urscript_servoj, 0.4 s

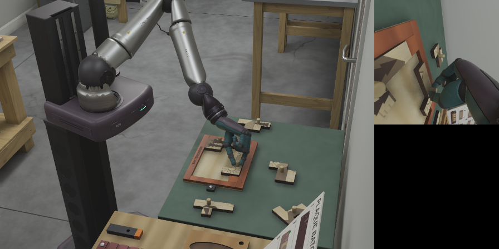R joints -78 64 -60 124 -3 -20 18, 516 95 35, 35 -57 -75, 88 47 6, 1, tips 15 34 124, 16 56 126, 7 44 66, -10 41 59, -21 40 53. Torso joints 700. Base. Camera 1142 -951 982, -51 66 -55, 81 59 -5
servoj([-1.3648, 1.1141, -1.0463, 2.1636, -0.0597, -0.3440, 0.3070])
rq_move(251)
set_thumb([0.015, 0.034, 0.124])
set_index([0.016, 0.056, 0.126])
set_middle([0.007, 0.044, 0.066])
set_ring([-0.010, 0.041, 0.059])
set_little([-0.021, 0.040, 0.053])
set_torso([0.700])
set_base([0.000, 0.000, 0.0000])

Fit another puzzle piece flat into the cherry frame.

servoj([-1.3565, 1.1192, -1.0429, 2.1590, -0.0591, -0.3483, 0.3075])
rq_move(255)
set_middle([0.007, 0.045, 0.066])
set_ring([-0.011, 0.042, 0.059])
